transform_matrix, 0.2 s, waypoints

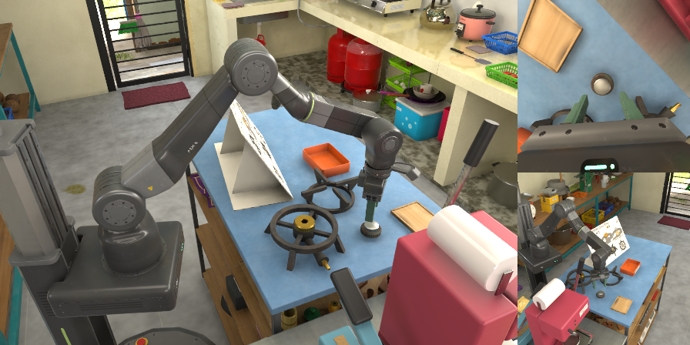R 699 71 88, 0 0 -100, -44 -90 0, 58. Base. Camera 374 -816 839, 2 82 -57, 100 -5 -3
matrix: 0.900 -0.437 -0.004 0.699 -0.437 -0.900 -0.001 0.071 -0.003 0.003 -1.000 0.088; gripper: 0.058
base: 0.000 0.000 0.000

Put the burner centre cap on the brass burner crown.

matrix: 0.900 -0.436 -0.001 0.704 -0.436 -0.900 0.002 0.071 -0.002 -0.001 -1.000 0.070
